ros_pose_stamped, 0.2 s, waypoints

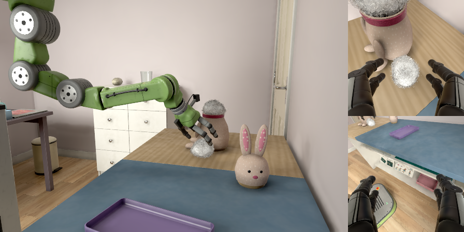R 303 -356 81, 51 64 -58, 76 -65 -5, 126, tips 18 -74 147, 18 74 147, -18 74 147, -18 -74 147. L 538 517 83, 23 63 -74, 94 -35 0, 95, tips 18 55 147, 18 -56 147, -18 -56 146, -18 56 147. Base. Camera 928 -317 334, -51 84 -19, 85 52 -1
right_pose: {position: {x: 0.3034, y: -0.3565, z: 0.0812}, orientation: {x: -0.811, y: -0.360, z: -0.409, w: 0.212}}
right_gripper: {position: 0.1261}
right_thumb: {thumb_x: 0.0184, thumb_y: -0.0738, thumb_z: 0.1467}
right_index: {index_x: 0.0184, index_y: 0.0736, index_z: 0.1467}
right_middle: {middle_x: -0.0184, middle_y: 0.0736, middle_z: 0.1467}
right_ring: {ring_x: -0.0184, ring_y: -0.0736, ring_z: 0.1467}
left_pose: {position: {x: 0.5380, y: 0.5168, z: 0.0828}, orientation: {x: -0.766, y: -0.533, z: -0.294, w: 0.205}}
left_gripper: {position: 0.0951}
left_thumb: {thumb_x: 0.0184, thumb_y: 0.0553, thumb_z: 0.1471}
left_index: {index_x: 0.0184, index_y: -0.0558, index_z: 0.1470}
left_middle: {middle_x: -0.0184, middle_y: -0.0558, middle_z: 0.1464}
left_ring: {ring_x: -0.0184, ring_y: 0.0558, ring_z: 0.1469}
base: {forward: 0.0000, left: 0.0000, turn_left: 0.000}

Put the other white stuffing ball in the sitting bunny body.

right_pose: {position: {x: 0.3033, y: -0.3566, z: 0.0812}, orientation: {x: -0.811, y: -0.360, z: -0.409, w: 0.212}}
left_pose: {position: {x: 0.5392, y: 0.5198, z: 0.0677}, orientation: {x: -0.767, y: -0.533, z: -0.294, w: 0.204}}
left_gripper: {position: 0.0856}
left_thumb: {thumb_x: 0.0184, thumb_y: 0.0495, thumb_z: 0.1471}
left_index: {index_x: 0.0184, index_y: -0.0518, index_z: 0.1470}
left_middle: {middle_x: -0.0184, middle_y: -0.0509, middle_z: 0.1473}
left_ring: {ring_x: -0.0184, ring_y: 0.0517, ring_z: 0.1469}
base: {forward: 0.0001, left: 0.0000, turn_left: 0.000}
